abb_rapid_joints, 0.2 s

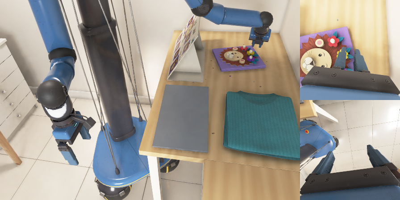R joints 16 -1 110 4 -104 115, 431 -300 177, 9 3 -100, 76 -64 5, 94. L joints 65 27 51 -31 -65 -107, 215 763 91, -33 42 -85, 79 61 0, 25. Torso joints 789. Base. Camera 977 -297 794, -67 33 -67, 50 86 -8
T_ROB_R: MoveAbsJ [15.9,-1.1,110.1,3.6,-104.5,115.1], vmax, fine, tool0;
T_ROB_R: g_MoveTo 94.0;
T_ROB_L: MoveAbsJ [65.4,26.8,50.9,-31.3,-65.2,-107.3], vmax, fine, tool0;
T_ROB_L: g_MoveTo 25.0;
Set_torso [789.3];
Set_base [0.0,0.0,0.0];

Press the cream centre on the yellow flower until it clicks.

T_ROB_R: MoveAbsJ [16.0,-1.1,110.1,3.6,-104.4,114.9], vmax, fine, tool0;
T_ROB_L: MoveAbsJ [66.2,26.4,58.3,-28.9,-68.9,-111.8], vmax, fine, tool0;
T_ROB_L: g_MoveTo 63.2;
Set_base [0.2,0.3,0.0];
